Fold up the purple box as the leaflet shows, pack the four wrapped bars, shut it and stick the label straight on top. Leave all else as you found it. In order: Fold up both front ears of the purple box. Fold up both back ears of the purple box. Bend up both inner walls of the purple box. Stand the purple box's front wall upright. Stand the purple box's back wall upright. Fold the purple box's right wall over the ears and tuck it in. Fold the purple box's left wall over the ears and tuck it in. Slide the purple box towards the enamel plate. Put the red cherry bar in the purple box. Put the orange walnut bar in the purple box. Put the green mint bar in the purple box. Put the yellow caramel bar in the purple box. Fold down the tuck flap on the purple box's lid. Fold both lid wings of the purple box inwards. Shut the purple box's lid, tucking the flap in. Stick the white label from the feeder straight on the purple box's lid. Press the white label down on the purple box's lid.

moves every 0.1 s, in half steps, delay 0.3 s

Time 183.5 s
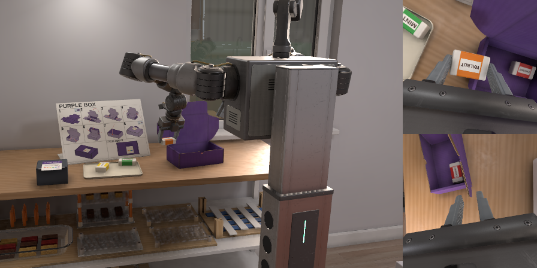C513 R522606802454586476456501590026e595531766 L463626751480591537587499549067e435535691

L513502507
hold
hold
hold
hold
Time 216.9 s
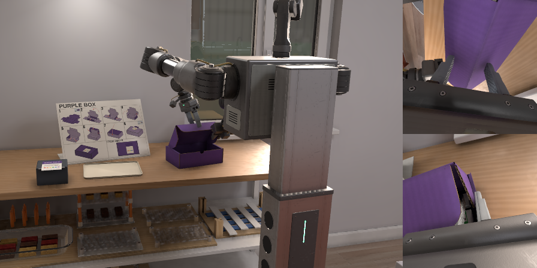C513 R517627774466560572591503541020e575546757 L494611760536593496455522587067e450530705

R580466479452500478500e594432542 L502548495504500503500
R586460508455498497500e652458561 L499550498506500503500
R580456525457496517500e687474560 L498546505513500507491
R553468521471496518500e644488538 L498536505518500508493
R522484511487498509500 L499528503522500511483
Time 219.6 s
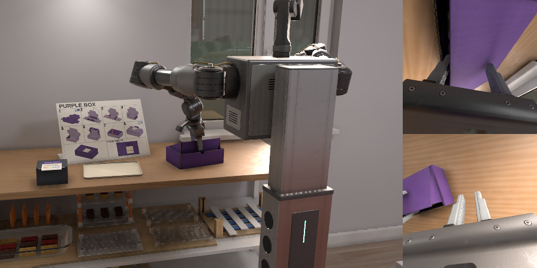C513 R555611779469589533590517540020e631525771 L495633758512591539455470584072e441544698

L500516488474500485500
L501514493478500489500
L501510497482500492500
L501508497
L497500495495500498460
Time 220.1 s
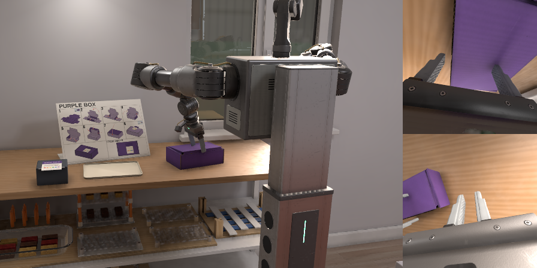C513 R559610781469589533590517540020e636525770 L497636753525595518450497587091e442546699

L483464489502502504460e484468488
L463428477508504507460e463442465
L430438459515504510460e439452438
L403482434516502512466e420482411
L386510425516502512500e416498395
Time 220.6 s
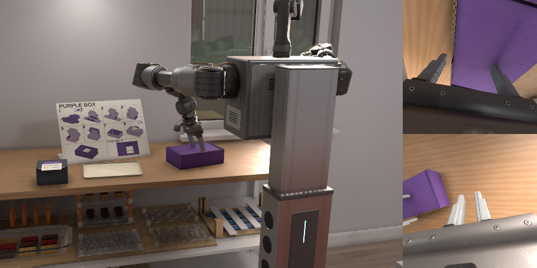C513 R559610781469589533590517540020e636525770 L496634752527596511451504587079e442545699

L384514424515504510500e423504387
L385506426516504512500e430502379
L386502423516504512500e437504371
L386498421516504512500e446506363
L386498421516502512500e456508356
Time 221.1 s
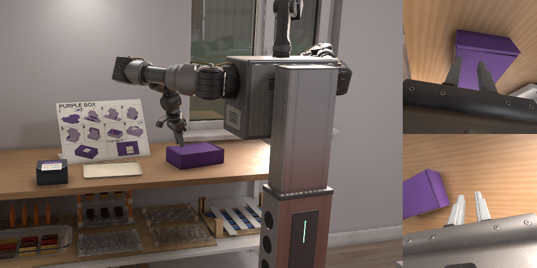C513 R559610781469589533590517540020e636525770 L473628738518596523454487588030e424539678

L386500421516502512500e466512354
L386496423516502512500e480508349
L386498423515502515500
L386498423515502515500
L386500423514502513500
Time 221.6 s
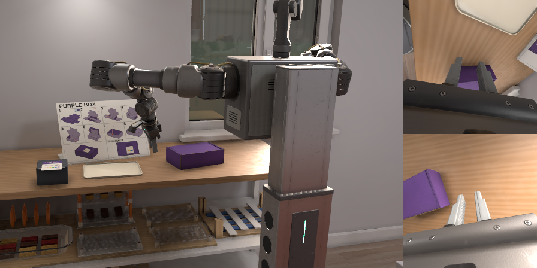C513 R559610781469589533590517540020e636525770 L445628718509593536458471586030e412540643

L384502424516502512500
L380504426517500514500
L381506428515500515500
L380506431515500515500
L381508432515500515500e526508438
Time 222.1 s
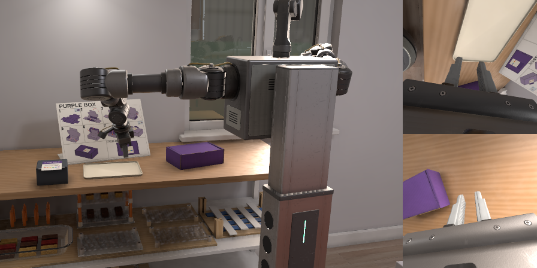C513 R559610781469589533590517540020e636525770 L417628699500588547464456582030e414543608

L379508432515500515500e522508452
L381510432515500515500e516508466
L380510433515500515500
L380510433515500515500
L379508432515500515500
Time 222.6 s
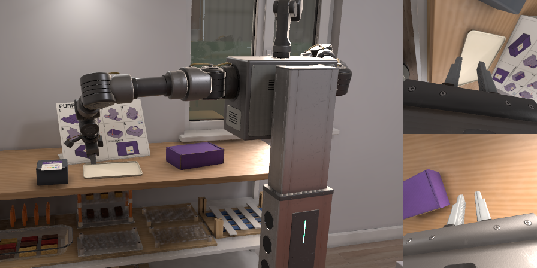C513 R559610781469589533590517540020e636525770 L387630681490581558470442576030e420545590

L388508436515498515500
L427506458
L471502484
hold
hold
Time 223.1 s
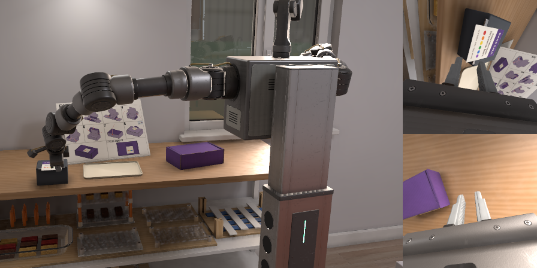C513 R559610781469589533590517540020e636525770 L358632664481571568478430568030e419546591

hold
hold
L495512521
L491522539500502500500
L489520547
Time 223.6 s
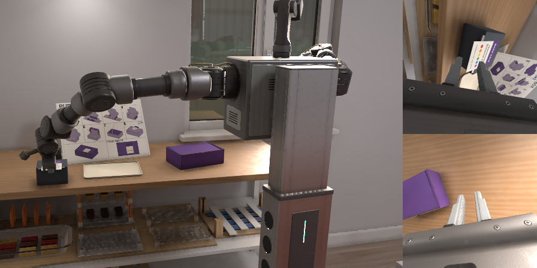C513 R559610781469589533590517540020e636525770 L354632662479570569479428566030e419546593

L490508540500500500470
L494496526
L498488513
L499486510501500502500
L499488507
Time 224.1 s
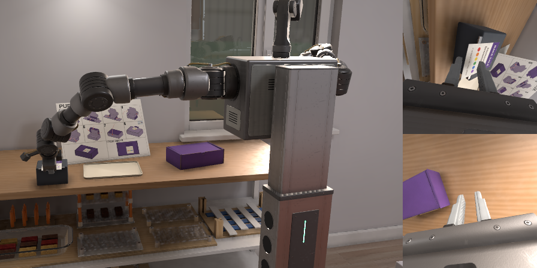C513 R559610781469589533590517540020e636525770 L352636669480570569480428567030e415548602

L500498500
L499492503
L498482505
L498468508
L497446511
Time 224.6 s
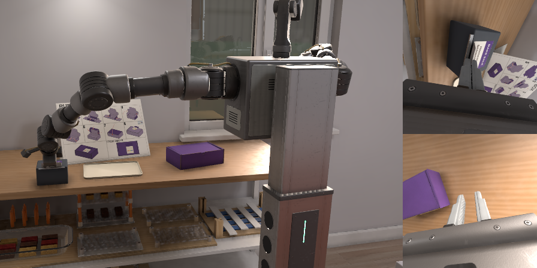C513 R559610781469589533590517540020e636525770 L351633672479569569480428566000e415547602

L500426512
Re502500499 L516406516500498500500e514482458
L541402525498496501500
L576438543496496500500
L602478563498496501500
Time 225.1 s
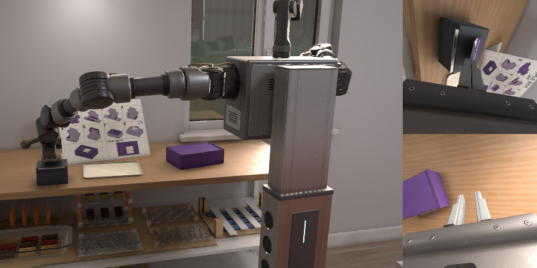C513 R559610781469589533590517540020e636525770 L351623674479569569480428566000e417546597

L615508574497496499500
L619508577497496499500
L621502576497496499500
L620496574500494500500
L620494574500494500500
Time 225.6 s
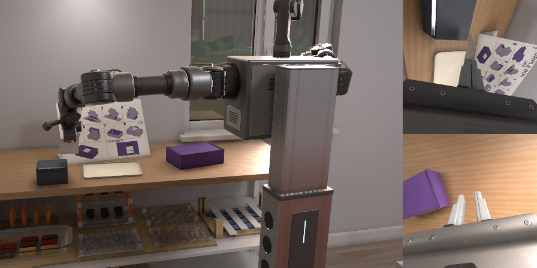C513 R559610781469589533590517540020e636525770 L369611685476571566478429567000e420543590

L620494574497496499500
L618494575497496499500
L618494575497496499500
L620494574497496499500e477490626
L620494574497494499500e482484651
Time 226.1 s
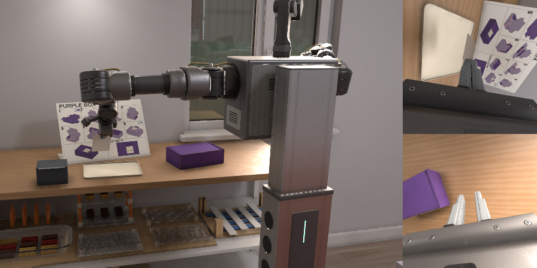C513 R559610781469589533590517540020e636525770 L399611704473572564474431567000e416543599

L618492575497494499500e496476673
L622496573496494497500
L620494574496494497500
L620494574496494497500e563448709
L622496575495494496500e595418708
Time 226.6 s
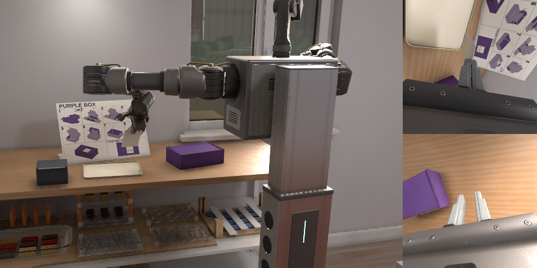C513 R559610781469589533590517540020e636525770 L428609722471573561471432567000e411541631

L622496575496494497500e622406695
L619498572496494497500e636422667
L623500572496494497500e644440643
L621504571495494496500e643460616
L621506571495494496500e637482596
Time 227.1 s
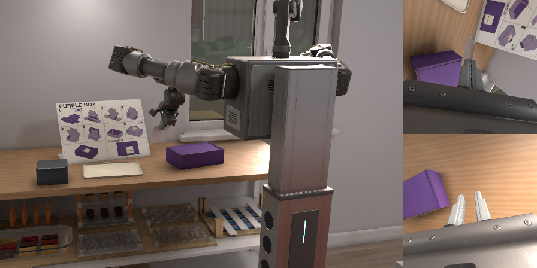C513 R559610781469589533590517540020e636525770 L457608741470576558467435568000e428526681

L622508570e630500580
L615510565498496496500e621506564
L575508541e582502537
L532502517499498498500e534496513
hold
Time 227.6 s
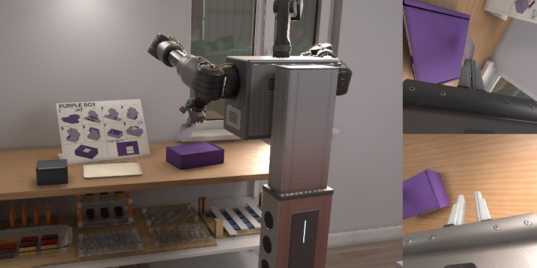C513 R559610781469589533590517540020e636525770 L487609760469578554462438568000e462518710

hold
hold
hold
L503500501
hold
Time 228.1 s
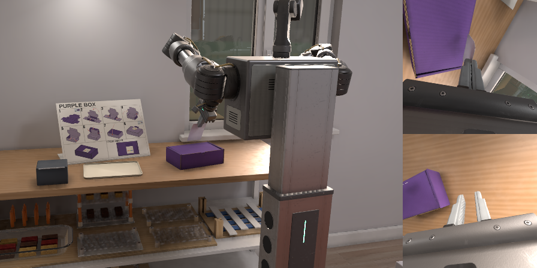C513 R559610781469589533590517540020e636525770 L496610765469579553460439568000e473518715

L500500500
hold
hold
hold
L499518498
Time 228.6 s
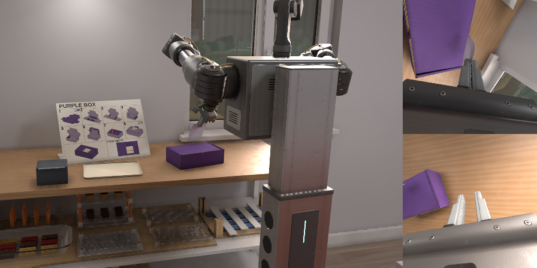C513 R559610781469589533590517540020e636525770 L497610765469579553460438568000e473518715

L496534497
L501540490
L508532485
L516532475
L518534470
